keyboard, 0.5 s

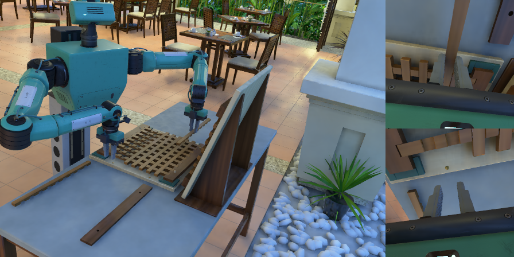R -260 793 1320, 0 100 0, 89 0 -46, 26. L 104 782 1646, 0 100 0, 90 0 -44, 17. Base. Camera 863, 5 43 90, 99 -13 0

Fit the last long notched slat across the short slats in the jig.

R> a69 r1 s85 e1 L> a100 s59 x8
